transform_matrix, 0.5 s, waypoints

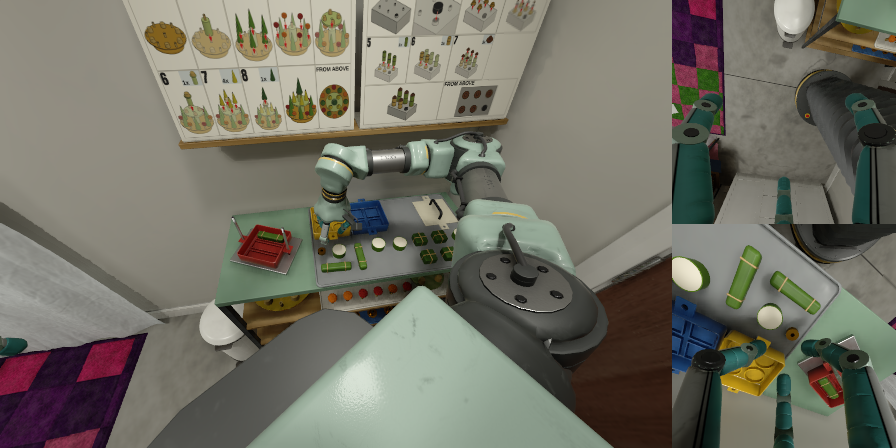R 427 -306 125, 10 2 -99, 47 88 7, 46, tips 0 -31 146, 27 15 147, -27 15 147. L 369 287 336, 0 0 -100, 19 -98 0, 142, tips 0 82 147, 71 -41 147, -71 -41 147. Base. Head -39 48. Camera 87 -50 633, 52 -42 -74, -63 -78 0
right matrix: -0.878 0.468 0.100 0.427 0.473 0.881 0.024 -0.306 -0.077 0.068 -0.995 0.125; gripper: 0.046; thumb: 0.000 -0.031 0.146; index: 0.027 0.015 0.147; middle: -0.027 0.015 0.147
left matrix: 0.982 0.188 -0.002 0.369 0.188 -0.982 -0.003 0.287 -0.002 0.003 -1.000 0.336; gripper: 0.142; thumb: 0.000 0.082 0.147; index: 0.071 -0.041 0.147; middle: -0.071 -0.041 0.147
base: 0.000 0.000 0.000
head: -0.684 0.837

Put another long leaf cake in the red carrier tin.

right matrix: -0.863 0.499 0.073 0.346 0.505 0.852 0.137 -0.363 0.006 0.155 -0.988 0.062; thumb: 0.000 -0.031 0.147; index: 0.027 0.016 0.147
left matrix: 0.982 0.188 -0.002 0.369 0.188 -0.982 -0.003 0.287 -0.003 0.003 -1.000 0.336
